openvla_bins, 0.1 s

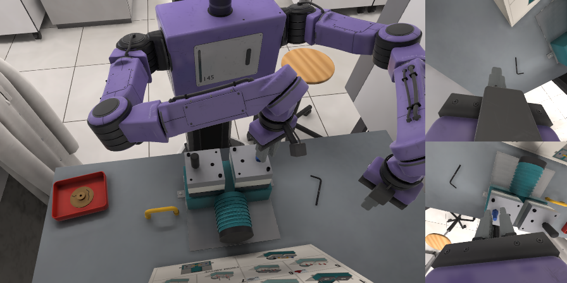R 128 27 703, 1 58 81, -83 46 -31, 19. L 358 139 667, 1 59 81, -72 -56 41, 0. Base. Camera 807, -1 -58 -81

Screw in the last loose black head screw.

130 131 129 126 111 103 52 128 128 128 128 128 128 0 128 128 128
